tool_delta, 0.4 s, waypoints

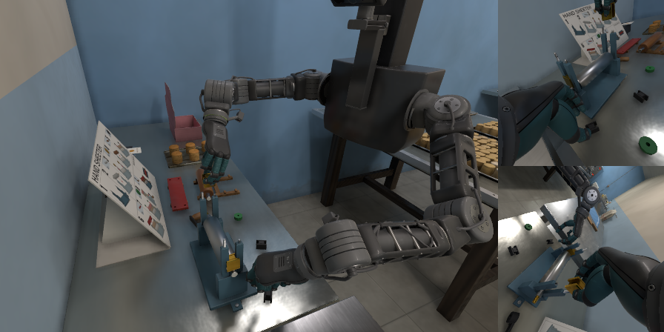R -95 359 598, -38 91 -17, 39 -1 -92, 14, tips 16 31 124, 25 60 126, 7 61 125, -10 43 56. L 65 513 410, 2 96 27, 100 0 -9, 34, tips 15 -22 124, 24 -71 125, 6 -72 126, -10 -40 66. Base. Camera 588, 1 48 88, 100 -3 0

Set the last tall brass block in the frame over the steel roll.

R503501507500500500486t504524491i497487495m499490495r500500500 L500497515500500500501t500501500i500500500m500501499r500500500 B499500500
